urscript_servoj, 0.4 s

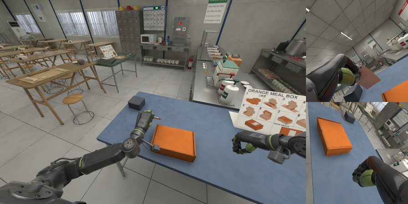R joints 104 74 -116 113 91 -41 -2, 451 -282 157, -2 -1 -100, 77 64 -2, 0, tips 15 41 124, 21 51 126, 4 50 125, -12 51 122, -28 90 109. L joints 17 41 -47 125 136 55 -102, 512 153 190, 83 -4 -56, -56 2 -83, 0, tips 15 -42 123, 20 -53 125, 4 -52 125, -12 -47 121, -28 -50 109. Torso joints 444. Base. Camera 105 24 627, 76 23 -61, 29 -96 0
servoj([1.8230, 1.2871, -2.0294, 1.9640, 1.5842, -0.7163, -0.0401]) # right
rq_move(255) # right
set_thumb([0.015, 0.041, 0.124]) # right
set_index([0.021, 0.051, 0.126]) # right
set_middle([0.004, 0.050, 0.125]) # right
set_ring([-0.012, 0.051, 0.122]) # right
set_little([-0.028, 0.090, 0.109]) # right
servoj([0.2980, 0.7177, -0.8188, 2.1846, 2.3681, 0.9654, -1.7743]) # left
rq_move(255) # left
set_thumb([0.015, -0.042, 0.123]) # left
set_index([0.020, -0.053, 0.125]) # left
set_middle([0.004, -0.052, 0.125]) # left
set_ring([-0.012, -0.047, 0.121]) # left
set_little([-0.028, -0.050, 0.109]) # left
set_torso([0.444])
set_base([0.000, 0.000, 0.0000])

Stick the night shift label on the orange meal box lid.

servoj([1.7855, 1.2607, -1.9888, 1.8372, 1.8107, -0.7423, -0.3780]) # right
set_thumb([0.016, 0.044, 0.123]) # right
set_index([0.021, 0.047, 0.124]) # right
set_little([-0.027, 0.090, 0.109]) # right
servoj([0.3129, 0.3897, -0.9985, 2.2020, 2.2146, 1.2002, -1.9947]) # left
set_thumb([0.017, -0.051, 0.120]) # left
set_index([0.020, -0.045, 0.122]) # left
set_middle([0.004, -0.049, 0.123]) # left
set_little([-0.028, -0.051, 0.109]) # left
set_base([0.000, 0.000, 0.0003])
